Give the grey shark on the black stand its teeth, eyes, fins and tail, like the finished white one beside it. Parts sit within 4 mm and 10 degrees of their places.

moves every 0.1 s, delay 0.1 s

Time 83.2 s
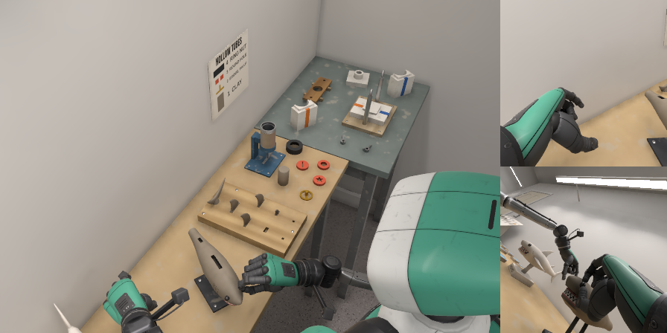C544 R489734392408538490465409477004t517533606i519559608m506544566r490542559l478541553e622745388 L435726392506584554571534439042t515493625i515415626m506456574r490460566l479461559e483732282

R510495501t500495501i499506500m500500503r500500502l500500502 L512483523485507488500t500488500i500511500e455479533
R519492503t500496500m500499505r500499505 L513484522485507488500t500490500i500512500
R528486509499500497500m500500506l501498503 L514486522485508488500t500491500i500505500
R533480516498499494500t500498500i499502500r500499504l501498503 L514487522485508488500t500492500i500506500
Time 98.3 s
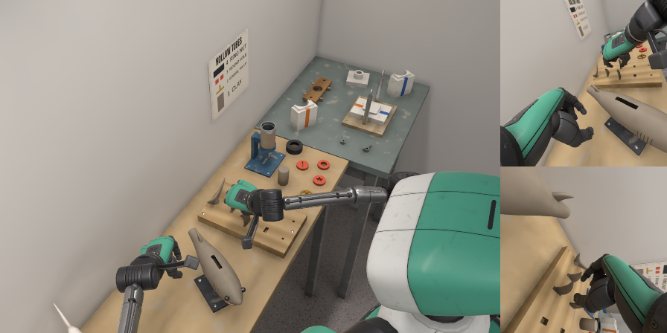C544 R490738457516586549412489547015t515526625i516568626m506543574r490540566l478539560e589702436 L453730406521596519514517402016t515475624i516431626m506457574r490460566l478461559e450684289

L500500500
hold
Rt500504500i499498500
R501507499499500499500t500507500i500494500
R501515499499500498500
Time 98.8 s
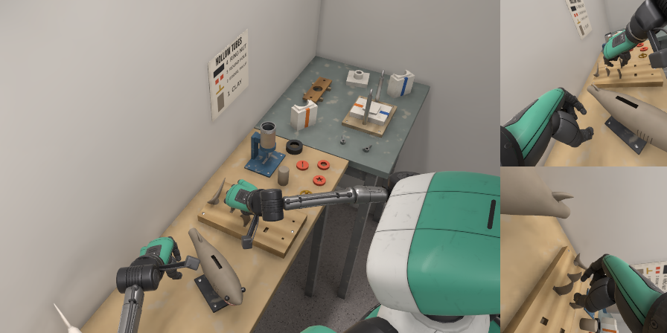C544 R490738457516586549412489547013t515528625i515567626m506543574r490540566l478539560e589702436 L453730405521596519514516402016t515475624i516431626m506457574r490460566l478461559e450684288

R501518499t500502499i500498499
R500515500t501507498i501494498m500500499r500500499l501500499e501502499
R500510500t500504500i500495500m499500500r499500500l501500500
R500505500i500498500
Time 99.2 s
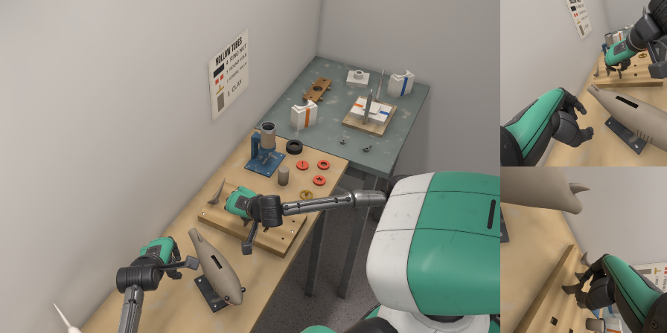C544 R491745457517586548412491547001t516536624i516559625m506543574r490540566l479539559e588704435 L453730405521596519514516402016t515475624i516431626m506457574r490460566l478461559e450684288

R500502499t499502501i500498501m500500501
Rt500504500i501496500
Rt500505500
Rt500506500i500495500
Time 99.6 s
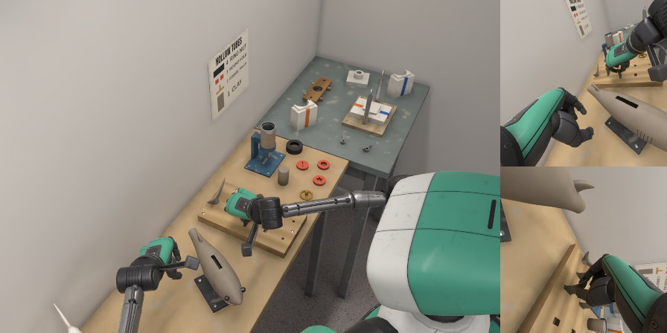C544 R491746457517586548412491547000t515538625i516557626m506543575r490540566l479539560e588704435 L453730405521596519514516402016t515475624i516431626m506457574r490460566l478461559e450684288

Rt500504499i500497499m500500499
Rt501508497i501492497m500500497r500500498l500500498
Rt501512494i502487494r501500497
Rt501513495m500500497l501500497
